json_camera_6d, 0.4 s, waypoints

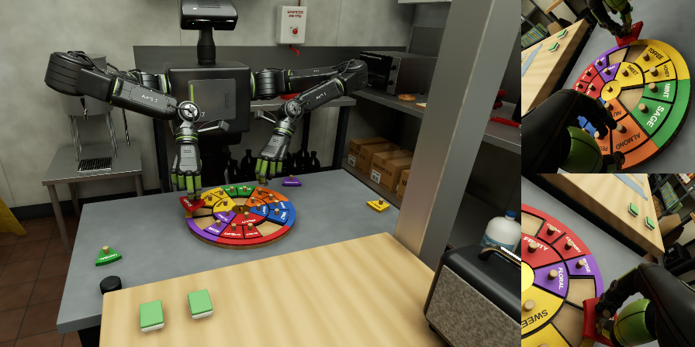R -181 59 902, -4 92 39, 17 39 -91, 3, tips 16 36 124, 24 53 125, 7 56 125, -10 42 57, -22 42 51. L 18 15 1024, -7 92 40, 47 -32 82, 28, tips 15 -25 125, 24 -69 125, 6 -68 126, -10 -40 65, -21 -39 59. Base. Camera 522, 3 -90 -43
{"right": {"position": [-0.181, 0.059, 0.902], "rotation": [0.985, -0.030, 0.169, 0.167, 0.388, -0.906], "gripper": 0.003, "thumb": [0.016, 0.036, 0.124], "index": [0.024, 0.053, 0.125], "middle": [0.007, 0.056, 0.125], "ring": [-0.010, 0.042, 0.057], "little": [-0.022, 0.042, 0.051]}, "left": {"position": [0.018, 0.015, 1.024], "rotation": [-0.883, -0.239, 0.405, 0.465, -0.322, 0.824], "gripper": 0.028, "thumb": [0.015, -0.025, 0.125], "index": [0.024, -0.069, 0.125], "middle": [0.006, -0.068, 0.126], "ring": [-0.010, -0.040, 0.065], "little": [-0.021, -0.039, 0.059]}, "base": [0.000, 0.000, 0.000]}

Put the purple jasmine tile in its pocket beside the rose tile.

{"right": {"position": [-0.121, 0.069, 0.888], "rotation": [0.771, -0.246, 0.587, 0.636, 0.312, -0.706], "gripper": 0.000, "thumb": [0.015, 0.046, 0.121], "index": [0.023, 0.049, 0.124], "middle": [0.006, 0.049, 0.122], "ring": [-0.011, 0.043, 0.056], "little": [-0.022, 0.042, 0.051]}, "left": {"position": [0.046, 0.002, 1.052], "rotation": [-0.823, -0.277, 0.495, 0.564, -0.295, 0.771], "gripper": 0.029, "thumb": [0.015, -0.025, 0.125], "index": [0.023, -0.068, 0.125], "middle": [0.006, -0.068, 0.126], "ring": [-0.010, -0.041, 0.066], "little": [-0.021, -0.039, 0.060]}, "base": [0.000, 0.000, 0.000]}
